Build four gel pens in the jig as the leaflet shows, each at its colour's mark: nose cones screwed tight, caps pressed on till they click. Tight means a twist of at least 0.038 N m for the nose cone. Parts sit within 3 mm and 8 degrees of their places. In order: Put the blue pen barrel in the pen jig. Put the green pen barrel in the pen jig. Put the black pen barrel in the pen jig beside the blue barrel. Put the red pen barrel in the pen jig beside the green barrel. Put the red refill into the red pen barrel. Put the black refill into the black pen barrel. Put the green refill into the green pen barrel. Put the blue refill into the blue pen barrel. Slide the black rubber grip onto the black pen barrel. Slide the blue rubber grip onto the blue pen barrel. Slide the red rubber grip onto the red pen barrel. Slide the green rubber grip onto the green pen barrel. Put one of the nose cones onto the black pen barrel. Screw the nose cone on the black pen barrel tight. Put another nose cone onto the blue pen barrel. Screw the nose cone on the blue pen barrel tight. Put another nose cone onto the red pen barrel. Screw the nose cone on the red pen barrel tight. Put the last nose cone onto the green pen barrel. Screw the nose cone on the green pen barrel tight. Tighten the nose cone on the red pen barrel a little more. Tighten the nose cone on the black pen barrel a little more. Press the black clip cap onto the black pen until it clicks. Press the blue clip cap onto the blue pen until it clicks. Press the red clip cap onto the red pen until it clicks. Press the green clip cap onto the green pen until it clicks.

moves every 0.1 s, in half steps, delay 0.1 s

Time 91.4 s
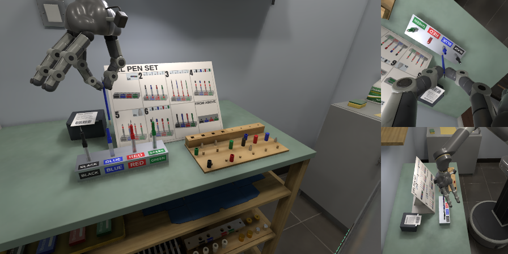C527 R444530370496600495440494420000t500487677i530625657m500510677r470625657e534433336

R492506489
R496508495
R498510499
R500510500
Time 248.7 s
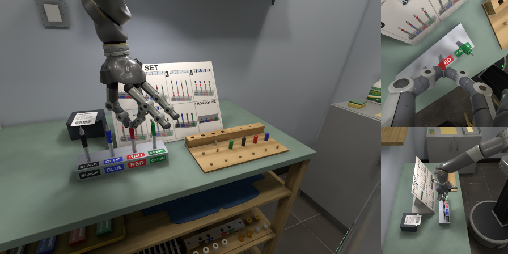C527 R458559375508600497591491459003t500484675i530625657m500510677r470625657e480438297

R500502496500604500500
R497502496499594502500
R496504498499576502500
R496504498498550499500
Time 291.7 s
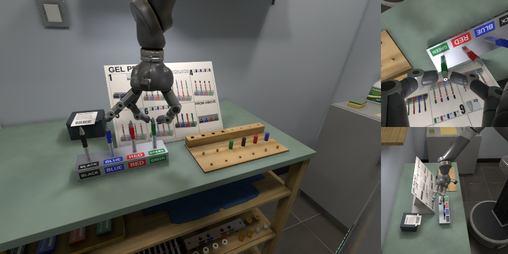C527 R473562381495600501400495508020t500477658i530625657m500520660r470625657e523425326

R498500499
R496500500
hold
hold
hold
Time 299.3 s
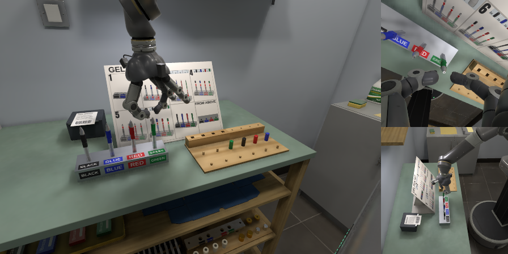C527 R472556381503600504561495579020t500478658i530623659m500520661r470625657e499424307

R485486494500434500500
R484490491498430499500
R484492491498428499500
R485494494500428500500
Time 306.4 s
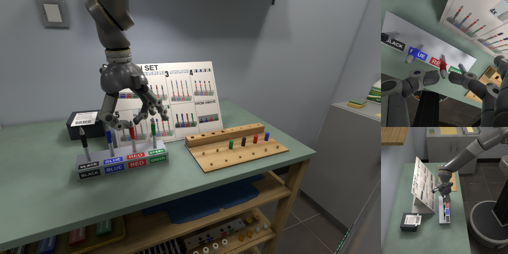C527 R458562375504600504567495574017t500478658i530602672m500518661r470604672e489431303

Ri500513492r500515489
Ri500511492r500512491
Ri500507494r500509493
Rt500501500i500504496
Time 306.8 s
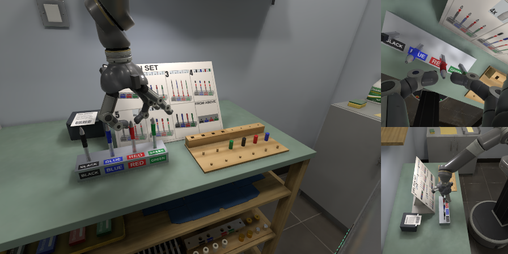C527 R458562375504600504567495574020t500477657i530621660m500520660r470622659e489431303

Ri500504497
R500498500i500505496r500501499
R499488502i500503497
R499478502
R498470499500492500500
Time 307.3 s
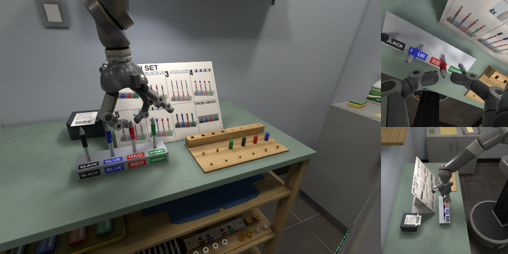C527 R458562375504600504567495574019t500478657i530625657m500520660r470624657e490430303

R496468498500480500500i500503497
R493472496500464500500
R489480494500446500500
R486486492500434500500
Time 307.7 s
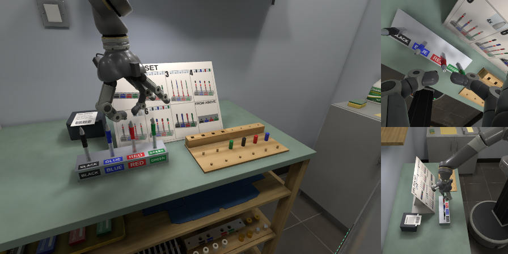C527 R457555374503600505555494583019t500478657i530622659m500520660r470625657e493426302

R485490494500430500500
R485494494498428499500
R485494494498428499500
R485496494500428500500
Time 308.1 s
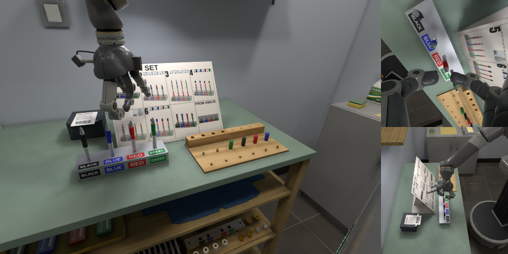C527 R454552373501600506512494599019t500478657i530622659m500520660r470625657e497423304

R485498494500430500500
R485500494500430500500
R484500496499428502500
R483502493499428502500
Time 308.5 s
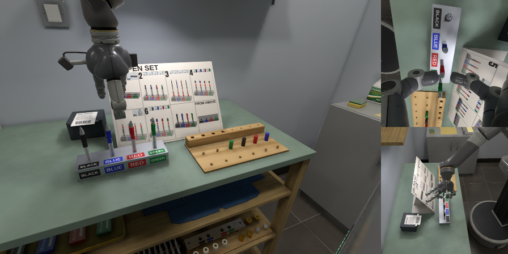C527 R450552371498600505451495587019t500478657i530622659m500520660r470625657e502422307

R483504493500430500500
R483506493500428500500
R482508495500430500500
R484512496500436500500
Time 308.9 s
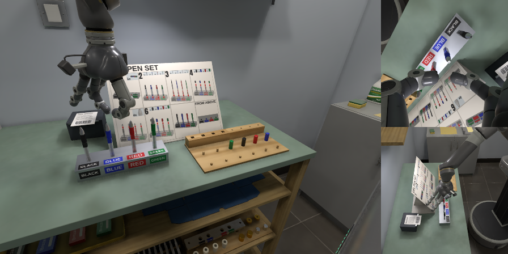C527 R447552370496600503416495553019t500478657i530622659m500520660r470625657e505424312

R485518494500444500500
R489528494500464500500
R495536497499484502500
R498536499499494502500
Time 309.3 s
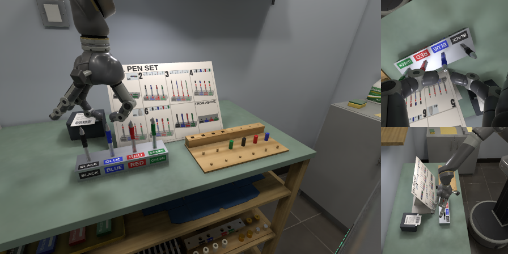C527 R443557369495600501400495508019t500478657i530622659m500520660r470625657e506427317

R500528500
R500514500
hold
hold
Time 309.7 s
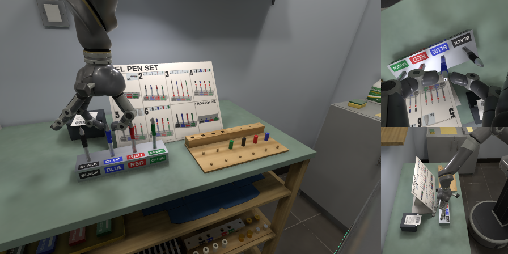C527 R443563369494600500400494505019t500478657i530622659m500520660r470625657e505431319

Rt500504500i500503498m500495500
hold
Rt500504500m500495500
Rt500503501m500495500
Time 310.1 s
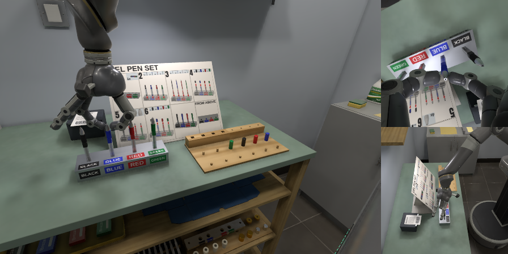C527 R443563369494600500400494505012t500481657i530624658m500516660r470625657e505430319

Rt500503501m500495500
Rt500503500m500495500
Rt500499500m500499500
Rt500506496i500496503m500489493r500496503
Rt500513491i500493506m500479485r500493506
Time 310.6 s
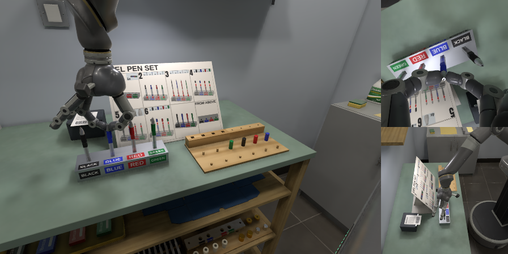C527 R443563369494600500400494505006t500483658i530625657m500512661r470625657e505430319

Rt500518489i500492506m500474481r500492506
Rt500517489i500492506m500475482r500492506
Rt500518488i500492506m500473481r500492506
Rt500518488i500492505r500492505
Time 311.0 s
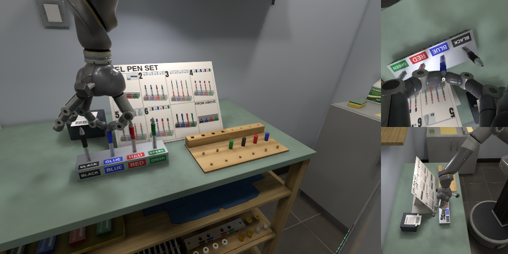C527 R443563369494600500400494505003t500484658i530616664m500511659r470616664e505430319

Ri500492505m500472480r500492505
Ri500492505r500492505
R500502500500506500500i500492504r500492505
R500502500500526500500i500492504r500492505
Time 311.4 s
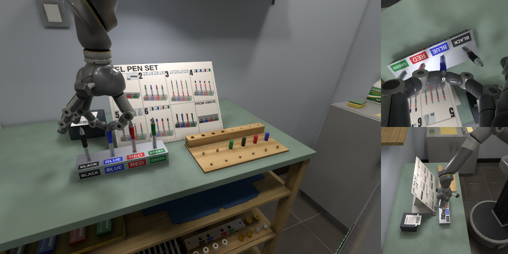C527 R443563369494600500400494505003t500485658i530606670m500511660r470606670e505430319

R500502500500550500500i500493504r500492504
R501502498500574500500
R501502498500588500500i500496502
R503502499500592500500
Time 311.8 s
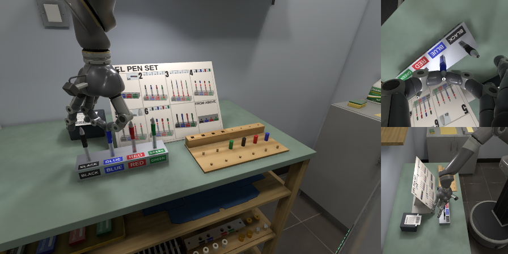C527 R443563369495600502409494540003t500485658i530598675m500511660r470597675e502430316

R503502499500594500500
R502502501500594500500
R502502501500594500500
R503502499500594500500
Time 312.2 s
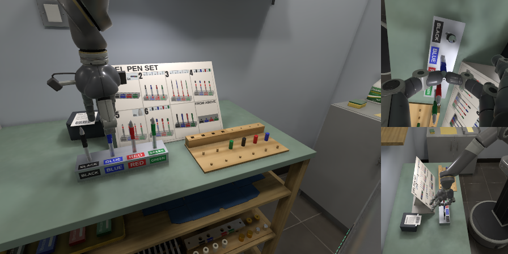C527 R443562369497600505457494590004t500485658i530595676m500511660r470596676e494430308

R501504498500594500500
R500504500500594500500
R500504500500590500500
R500504500501576498500
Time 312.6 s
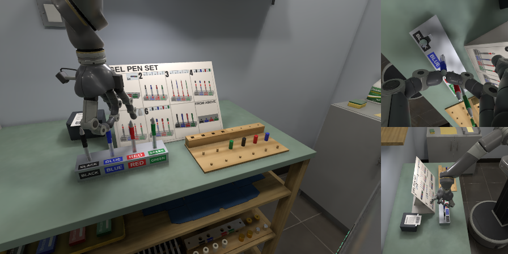C527 R443562369501600505527495596004t500485658i530595676m500511660r470596676e487432302

R500504500501558498500
R500504500500532500500
hold
hold
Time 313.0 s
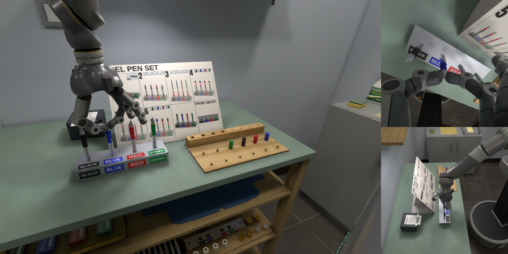C527 R443562368503600504565495576004t500485658i530595676m500511660r470596676e483434298

R500500500
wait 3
Rt500515491m500476484r500499500
Rt500506497m500490495
Rt500499500m500501500r500501500
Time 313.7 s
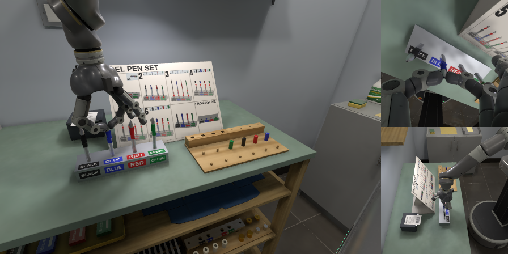C527 R443562368503600504565495576003t500485658i530595676m500511660r470595676e483434298

Rt500498500m500502500r500501500
Rt500496500m500504500
Rt500495500m500504500
Rt500494500i500513493m500507500r500513493
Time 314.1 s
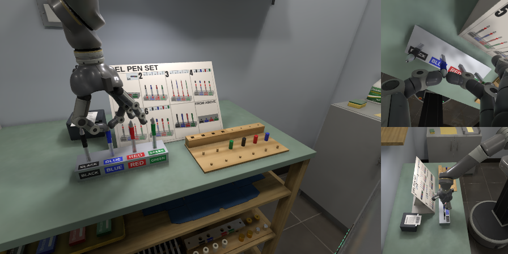C527 R443562368503600504566495575007t500483658i530595676m500513660r470596676e483434298

Ri500520489r500518489
Rt500498500i500518490r500521486
Ri500514491r500515489
Ri500511492r500510493
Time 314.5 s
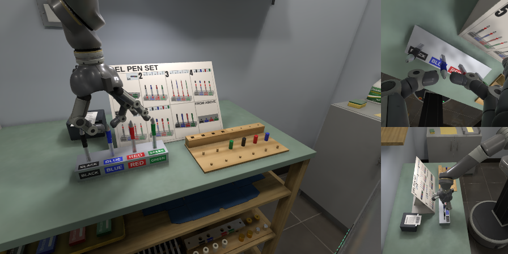C527 R443562368503600504566495575019t500478658i530613666m500520660r470613666e483434298

Ri500507494r500506495
Ri500504496
Ri500504496r500501499
Rr500505496
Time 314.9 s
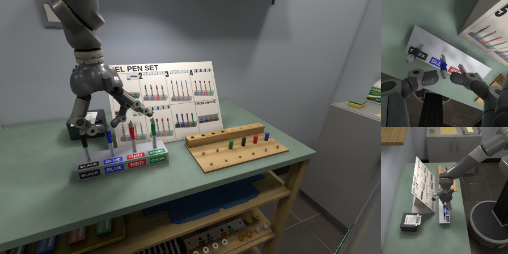C527 R443562368503600504566495575019t500478658i530621660m500520660r470621660e483434298

R500490500i500503497r500505496
R499480502
R500470500500494500500
R498466499500486500500i500503497
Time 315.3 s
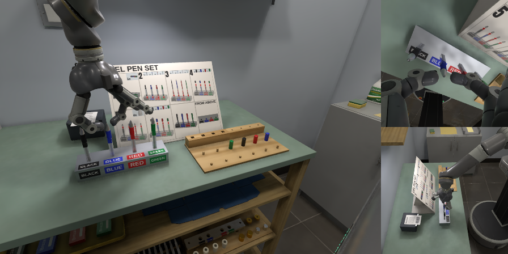C527 R443560369503600504566495575019t500478658i530620661m500520660r470624657e484433298

R492470498500468500500
R489478496498450499500i500503497
R487484495498438499500i500503497
R486488492500432500500i500503497
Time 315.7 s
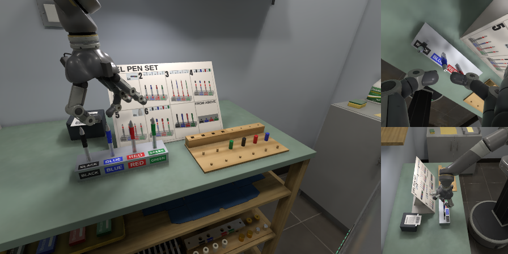C527 R442554368502600505546495589019t500478658i530619662m500520660r470623658e487429298

R483492493500430500500i500503497
R483494493500428500500
R485498494500428500500
R485498494500430500500
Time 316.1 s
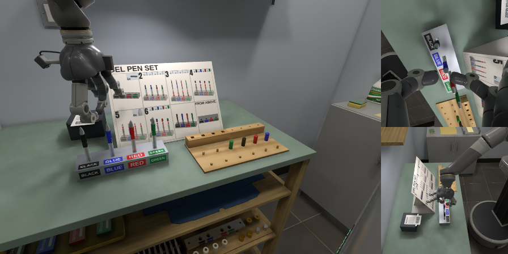C527 R438552366500600506492494600019t500478658i530616664m500520660r470623658e491427300

R483498493500430500500
R483500493500430500500i500506495
R484500496499430502500
R484502496499430502500i500505496
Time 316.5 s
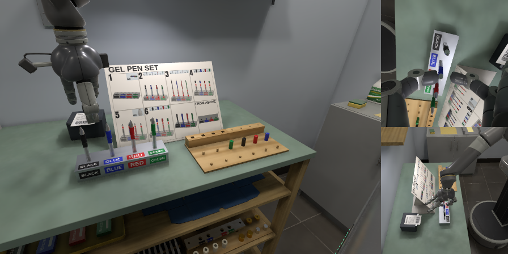C527 R435552365497600505441494581019t500478658i530616664m500520660r470623658e494426304

R485506494500430500500i500505496
R483510493500430500500i500505496
R483512493500434500500i500505496
R484516496500442500500
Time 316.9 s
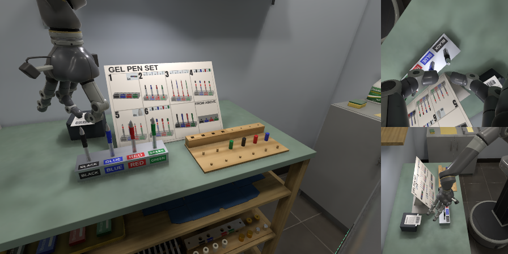C527 R431553363495600502408494538019t500478658i530622660m500520660r470623658e497428310

R489526496500462500500
R493536496500482500500i500502498
R496536498500494500500
R500530500
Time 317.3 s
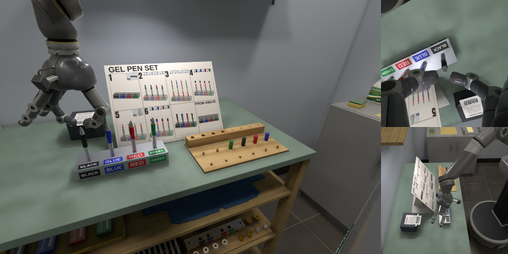C527 R428559363495600501400495507019t500478658i530623659m500520660r470623658e497432314

R500516500
R500504500
hold
hold
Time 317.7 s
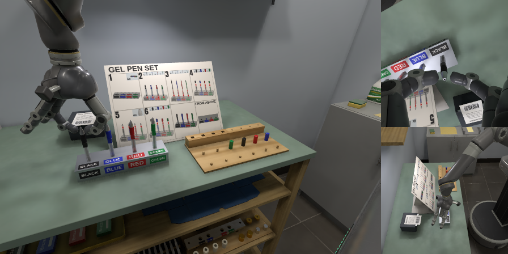C527 R428563363495600501400495507019t500478658i530623659m500520660r470623658e495435315

hold
Rt500505500i500502498m500495500
hold
Rt500505500m500494500
Rt500504500m500494500
Rt500503500m500494500
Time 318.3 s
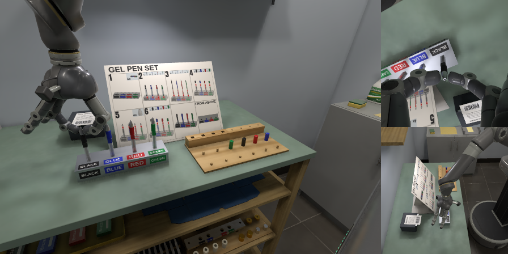C527 R428563363495600501400495507010t500482658i530622659m500515660r470623658e495435315

Rt500504500m500494500
Rt500505496i500501499m500491494r500499500
Rt500510493i500498502m500483488r500497503
Rt500507494i500496503m500487491r500496504
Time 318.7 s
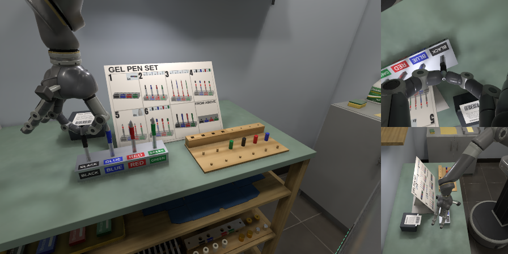C527 R428562363495600501400495507005t500484659i530622659m500512661r470623659e495435315

Rt500509495i500496503m500486492r500497502
Rm500485492r500497502
Rt500510495i500501500r500499501
Rt500510494m500484490
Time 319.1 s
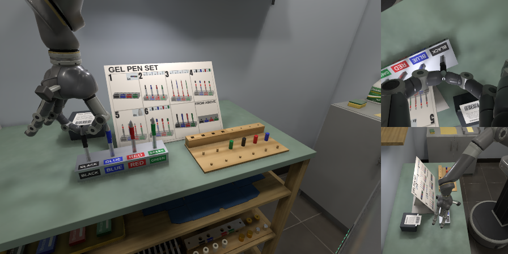C527 R428562363495600501400495507004t500484658i530613666m500511660r470614666e495435315

hold
Rt500511493i500497502m500483489r500501499
Ri500494504m500482489r500499500
hold
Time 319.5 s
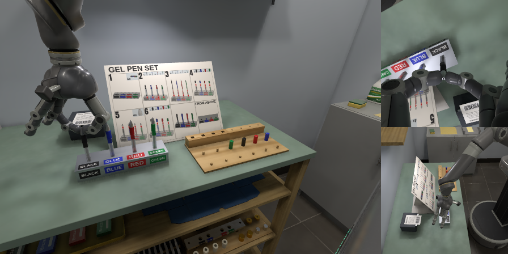C527 R428562363495600501400495507004t500484658i530615665m500511660r470615665e495435315

Rt500512493i500495503m500481488r500496503
Rt500513492i500496503m500480487r500493505
Ri500495503m500479487
Rt500514492m500479486r500497502
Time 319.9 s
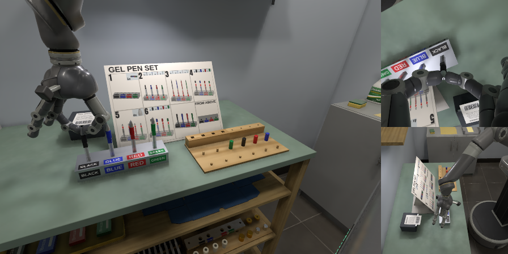C527 R428562363495600501400495507004t500484658i530608670m500511660r470611668e496435315

Rt500514491i500498501m500478485r500498501
Ri500498501m500477485
hold
Rt500515490i500497501m500476484r500497501
hold
Rt500516489i500497501m500475482r500496502
R500502500500510500500t500517489i500498501m500474482r500495502
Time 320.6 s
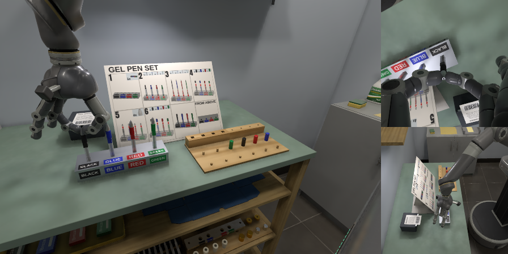C527 R428562363495600501400495507004t500484658i530601673m500511660r470603672e495435315

R500502500500532500500
R500502500500558500500i500498501m500473481r500496502
R500502500500578500500
R501502498500590500500t500518488i500497502m500472479r500498501
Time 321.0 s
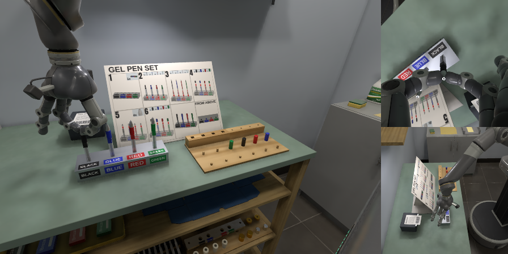C527 R428562363495600502408495538003t500484658i530599674m500511660r470598674e494434312

R501502498500594500500
R500502500500594500500i500497501m500471479r500498501
R500502500500594500500
R502502501500596500500
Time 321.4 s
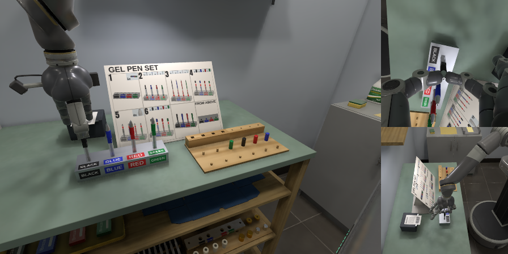C527 R428562363498600505455495589003t500485658i530595676m500511660r470596675e488434305

R503502499500596500500
R501504498500596500500
R500504500500594500500
R500504500500588500500
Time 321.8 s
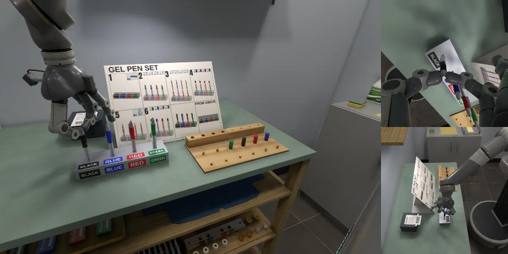C527 R429562363501600505516495599003t500485658i530595676m500511661r470596676e482437299

R500504500501572498500
R498504499501550498500
R498504499500526500500
hold
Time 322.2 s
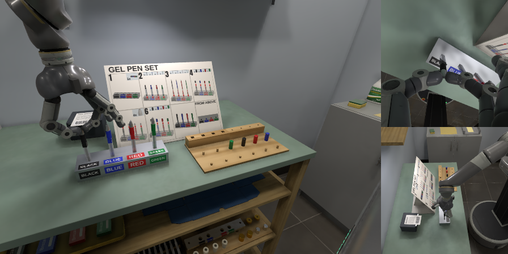C527 R429562362504600504566495575003t500485658i530595676m500511661r470596676e477440294

hold
R500500500500500500500
hold
hold
hold
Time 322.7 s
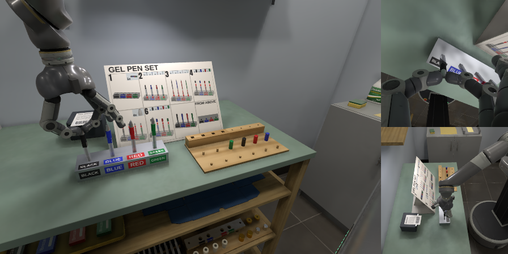C527 R429562362503600504566495575003t500485658i530595676m500511661r470596676e477440294

Rt500517489i500500501m500473481r500499501
Rt500508495i500500501m500487492
Rt500499500i500499500m500499500r500500499
Rt500498500m500502500r500500499
Rt500497500i500500499m500503500
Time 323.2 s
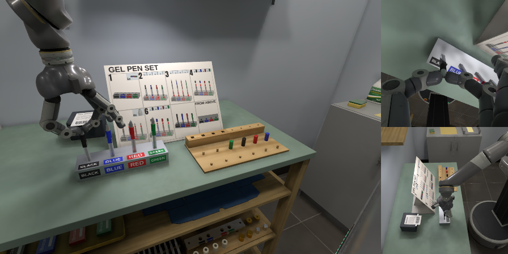C527 R429562362503600504566495575004t500484658i530594676m500511661r470595676e477440294

Rt500496500m500505500r500501500
Rt500492500i500512494m500509500r500510495
Rt500495500i500516492r500515492
Ri500521488r500520488
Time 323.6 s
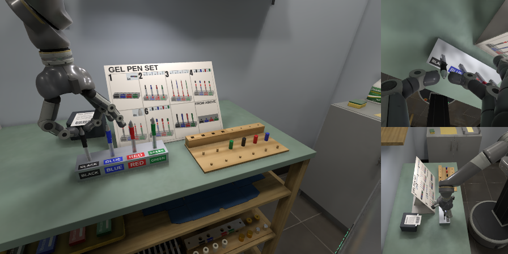C527 R429562362504600504567495574017t500478658i530601673m500518661r470601673e477440294

Ri500514491m500501499
Ri500513491r500511492
Ri500508493r500509493
Ri500506495
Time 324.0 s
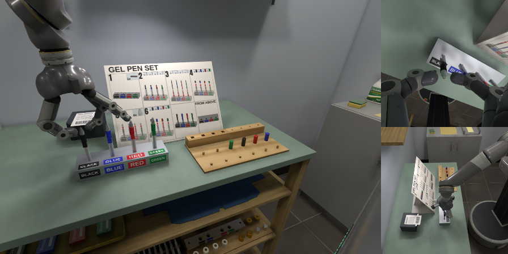C527 R429562362504600504567495574021t500477658i530620661m500520660r470619661e477440294

hold
hold
R500492500r500501499
R500480500
R500458500
